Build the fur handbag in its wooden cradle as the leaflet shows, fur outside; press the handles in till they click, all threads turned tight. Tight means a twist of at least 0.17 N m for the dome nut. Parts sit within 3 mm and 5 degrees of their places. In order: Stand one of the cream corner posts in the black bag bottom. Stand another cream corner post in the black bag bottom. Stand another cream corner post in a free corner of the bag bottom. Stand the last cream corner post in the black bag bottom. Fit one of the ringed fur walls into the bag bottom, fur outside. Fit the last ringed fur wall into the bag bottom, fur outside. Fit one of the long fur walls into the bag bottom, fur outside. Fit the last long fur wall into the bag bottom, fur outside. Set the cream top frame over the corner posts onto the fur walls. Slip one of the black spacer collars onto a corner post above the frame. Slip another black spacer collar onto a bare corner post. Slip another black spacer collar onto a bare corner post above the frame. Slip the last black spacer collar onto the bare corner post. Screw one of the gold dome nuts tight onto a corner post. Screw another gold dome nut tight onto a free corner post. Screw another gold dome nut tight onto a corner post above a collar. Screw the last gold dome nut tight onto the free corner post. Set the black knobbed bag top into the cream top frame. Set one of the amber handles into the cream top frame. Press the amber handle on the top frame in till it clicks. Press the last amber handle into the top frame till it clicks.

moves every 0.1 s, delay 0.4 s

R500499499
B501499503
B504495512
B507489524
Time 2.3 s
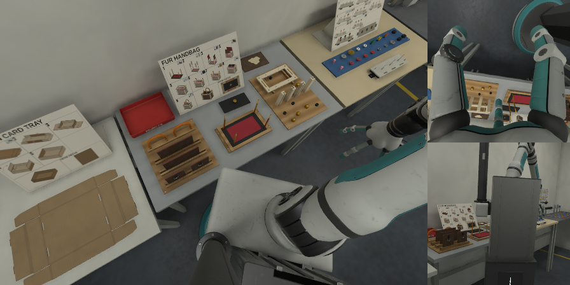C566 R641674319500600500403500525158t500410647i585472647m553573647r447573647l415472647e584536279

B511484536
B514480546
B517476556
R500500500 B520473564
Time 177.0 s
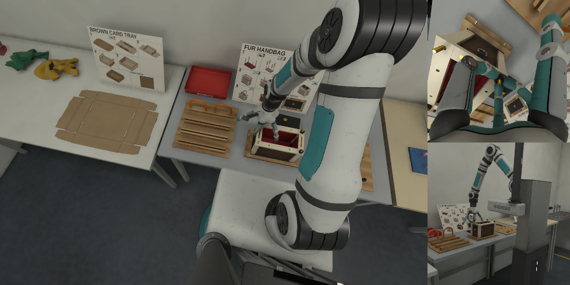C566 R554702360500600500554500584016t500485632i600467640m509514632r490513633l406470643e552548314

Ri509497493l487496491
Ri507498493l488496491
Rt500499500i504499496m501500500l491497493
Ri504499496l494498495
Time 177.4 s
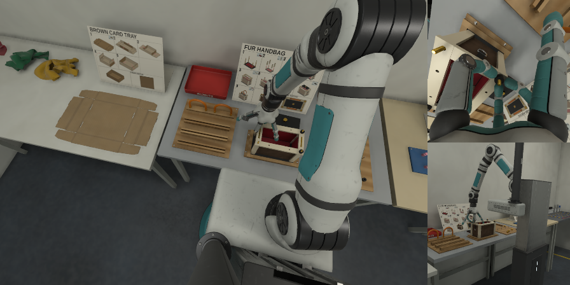C566 R554702361500600500554500584024t500481632i603467638m511517632r488516632l404469642e552549314

Ri504499496
Ri504499497
R501498499l498499498
R501492499i504498496
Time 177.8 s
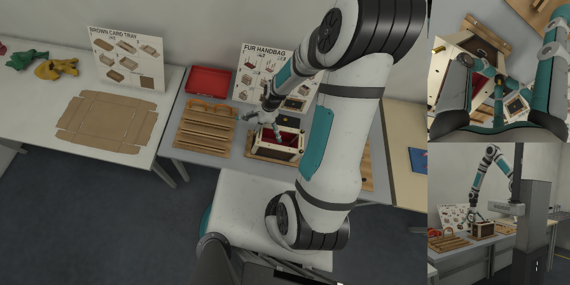C566 R554702361500600500554500584028t500478632i607465634m513518633r487518632l388464630e552549314

R501485498i503499497
R502478498l499500499
R505474496
R516478491500499500500
R529485486
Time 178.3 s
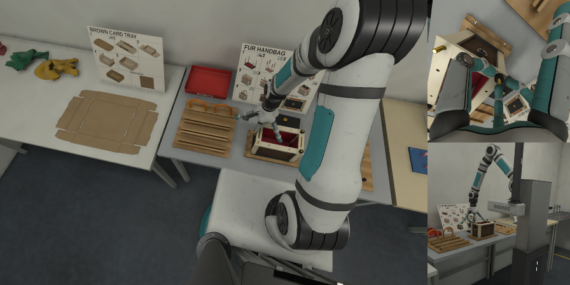C567 R554701361500600500554500584028t500478632i610464631m513518633r487518632l388464630e552548313

R543490480500498500500
R553493476500498500500
R558497472500497500500
R559499471
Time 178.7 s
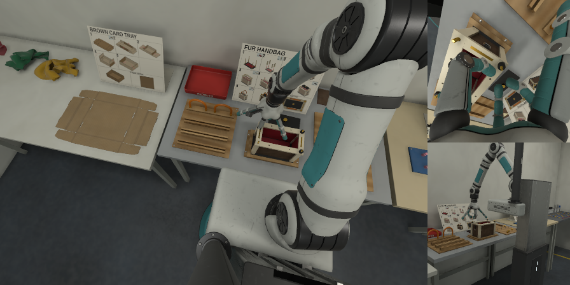C566 R557691359500600500554500584028t500478632i612464629m513518633r487518632l387464629e553542306

R559501471499497499500
R559502471499497499500
R559504471500497499500
R559506471500497499500
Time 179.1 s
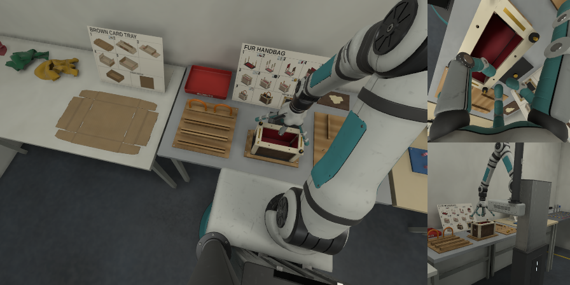C566 R578689349499600501551500586028t500478632i613464629m513518633r487518632l387464629e563538299

R559507472500497499500
R559508472499497499500
R559510472499498499500
R558512472500498499500
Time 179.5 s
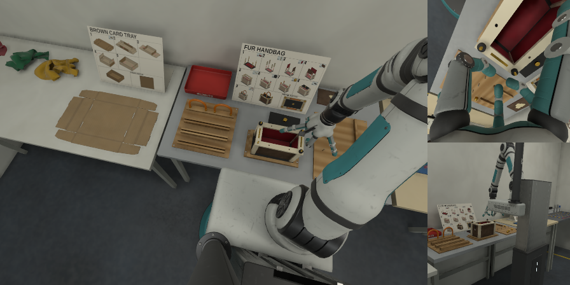C566 R603690337499600501547500588028t500478632i613464629m513518633r487518632l387464629e576539294

R558513472500497499500
R557515472500497499500
R556518473499497499500
R555522474499497499500
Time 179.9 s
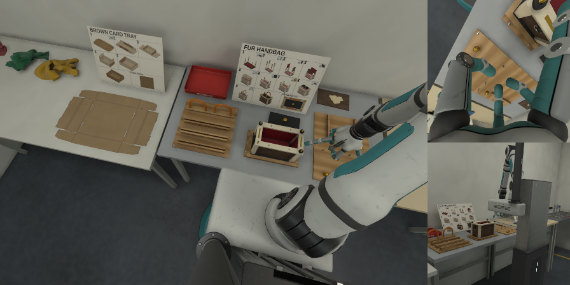C566 R628693324499600500543500590028t500478632i613464629m513518633r487518632l387464629e590543290

R554527475
R550531476500498499500
R539535481
R527536486500498498500
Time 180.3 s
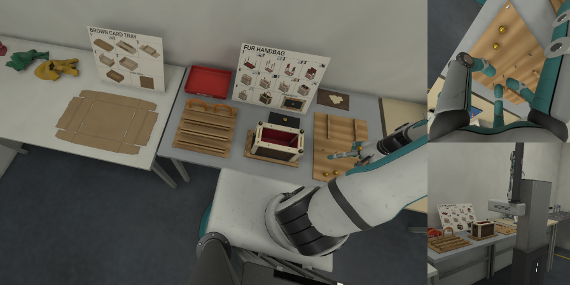C566 R653700312499600500539500592028t500478632i613464629m513518633r487518632l387464629e605552285

R515529493
R506518497
R501508499
hold
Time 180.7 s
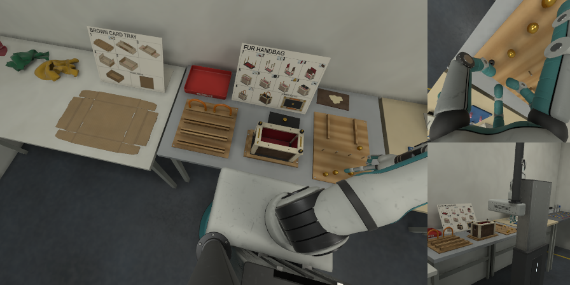C566 R674714302499600500537500593028t500478632i613464629m513518633r487518632l387464629e619567281

R498500500500500500500
hold
R499500500
R499504500
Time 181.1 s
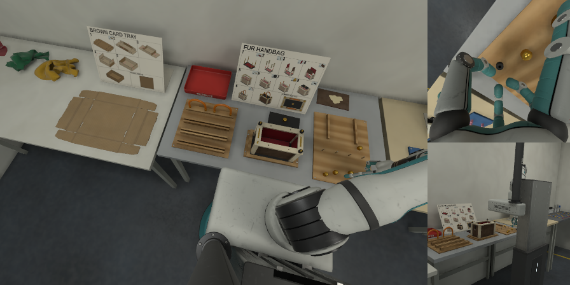C566 R678723300500600500535500594028t500478632i613464629m513518633r487518632l387464629e624575281

R498511500
R497518500
R497522501
R498519500
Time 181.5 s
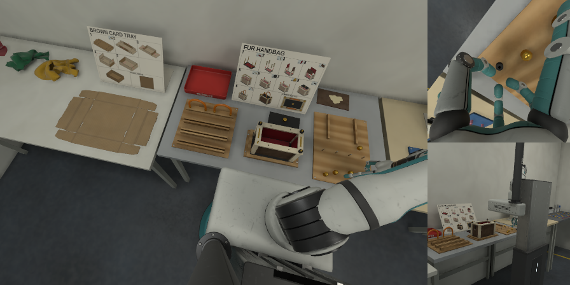C566 R678723300500600500535500594028t500478632i613464629m513518633r487518632l387464629e624576281

R499513499
R499505499
hold
hold
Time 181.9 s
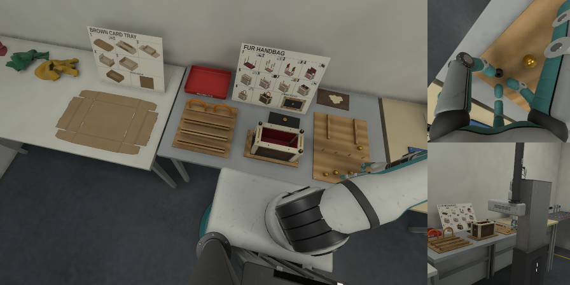C566 R677731301500600500535500594028t500478632i613464629m513518633r487518632l387464629e626582282

Rt500501500m499499500r501499500
Rt500505500m497496500r503497500
hold
Rt500504500m497496500r503496500
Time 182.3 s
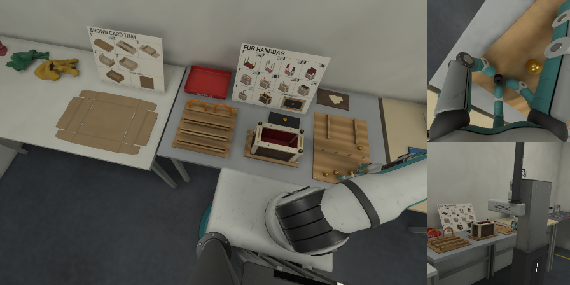C566 R677734301500600500535500594028t500478632i613464629m513517632r487518632l387464629e627585283

Rt500504500m497496500r502496500
Rt500504500m497496500r502496500
Rt500504500m497496500r503496500
Rt500501499m500499499r501499499
Rt500502497i496501503m499498497r501498497l503501503
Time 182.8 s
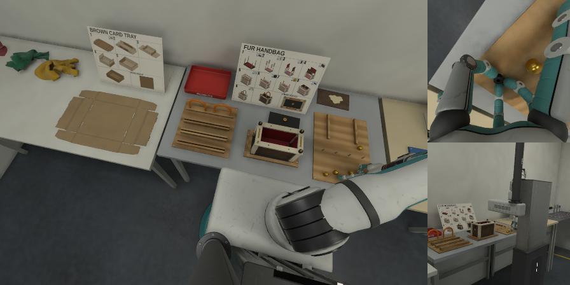C566 R677734301500600500535500594018t500483632i613464629m510513632r490515632l387464629e627585283

Rt500503497i494502505r501498497l506502505
Rt500504498i494502505m498497498r502497498
Ri494502505m498498499l506502505
Ri494502505l506502505
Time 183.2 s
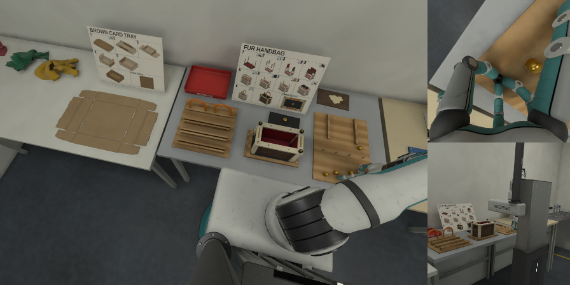C566 R678734301500600500535500594014t500485633i612464630m509511633r491513633l387464629e627584283

Ri494502505l506502505
Ri494502505l506502504
hold
R499494499
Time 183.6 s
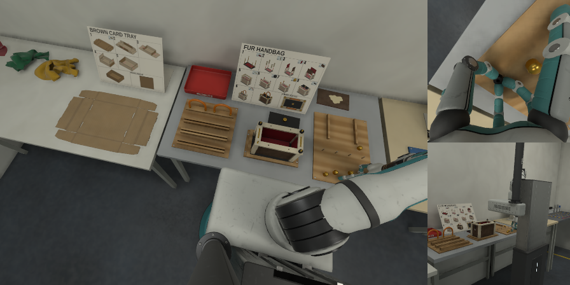C566 R677734301500600500535500594014t500485632i607465634m508511632r491513632l394466635e627585283

R498486500l504501502
R495474501
R489463502l505501503
R479455506
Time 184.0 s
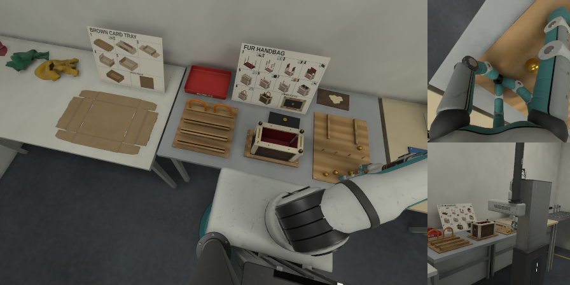C566 R677734301499600500535500594014t500485633i605466636m508511632r491513632l401468640e628585282

R468454510
R459457513
R454463514
R450469516
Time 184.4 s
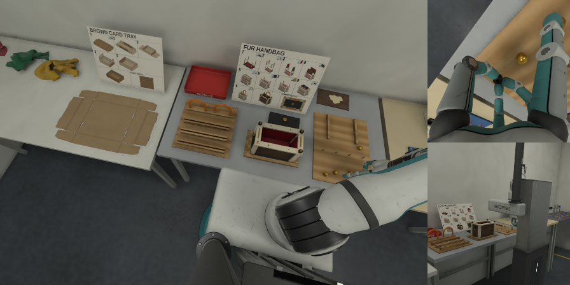C566 R674721302500600500535500594013t500485633i601467639m508511632r491513632l405469642e623575282

R447473517
R445476517
R444479516
R444482516
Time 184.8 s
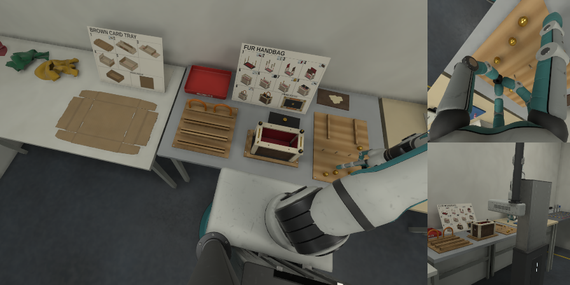C566 R657704308501600500535500594013t500485633i601467639m508511632r491513632l406469643e610556283

R443485516
R442487516
R442488516
R442490516
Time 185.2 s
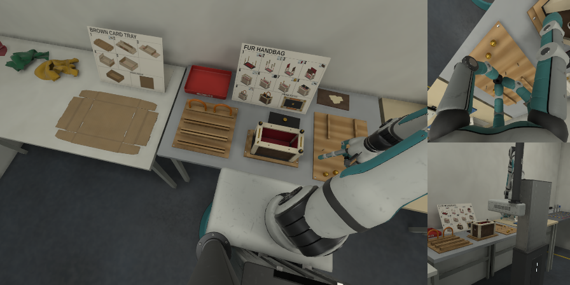C566 R633694316501600500535500594013t500485633i601467639m508511632r491513632l406469643e594544286

R442492515
R441493514t500504497i499500500m499498499r501496498
R441494513
R440496512i498500501
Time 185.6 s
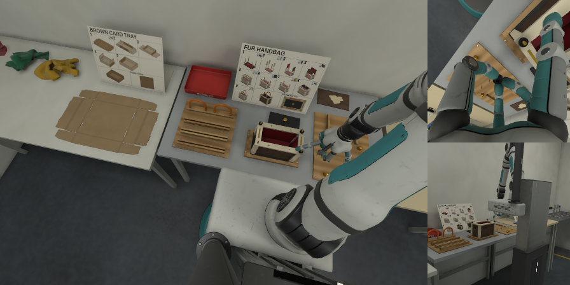C566 R609688323501600500535500594013t500485633i601467639m508511632r491513632l406469643e579536287

R440498512500501501500i496501502
R440501511
R442504510
R449508507i497501502
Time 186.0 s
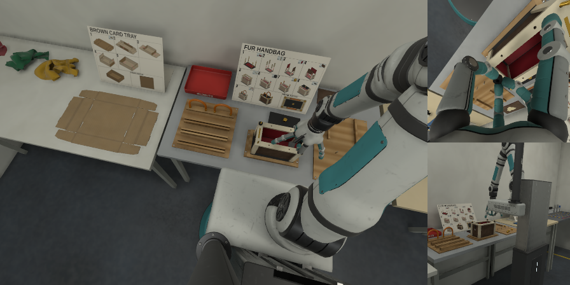C566 R583686330501600500535500594013t500486632i600468640m508511632r491513633l406469643e565533287

R459511506
R474511504
R488510501
R497507500
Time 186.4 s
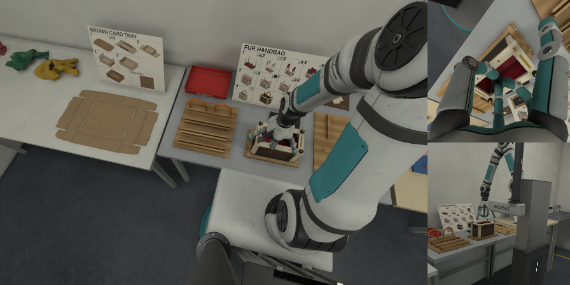C566 R558687335502600500536500593013t500486632i596469642m508511632r491513633l406469643e554532290

hold
hold
R500499499
R500500499
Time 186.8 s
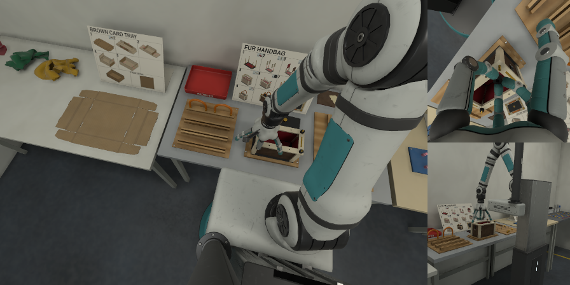C566 R548691336501600499536500593013t500486632i594469643m508511632r491513633l406469643e549535295

R500504500
R500509500
R500510500
R500509500
R501507499
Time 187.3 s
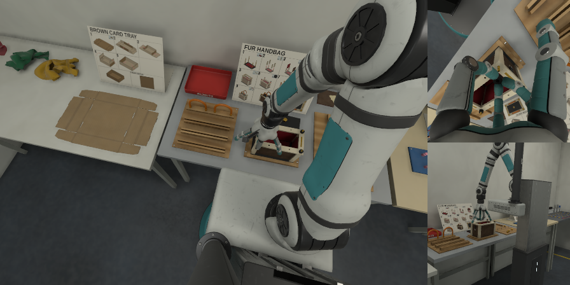C566 R548692337500600500536500593013t500486632i594469643m508511632r491513633l406469643e549535296

R501506499
R501506499
R501505499
hold
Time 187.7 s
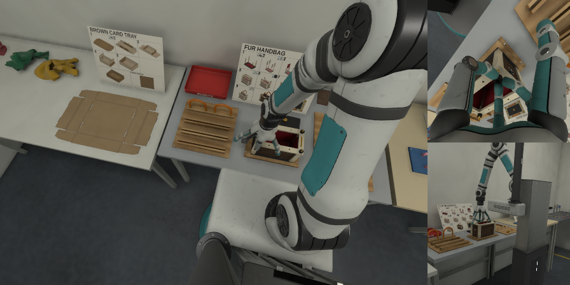C566 R547696337500600500536500593013t500486632i594469643m508511632r491513633l406469643e548538301

R500500498
Rm499499499r502496497
hold
R501500499
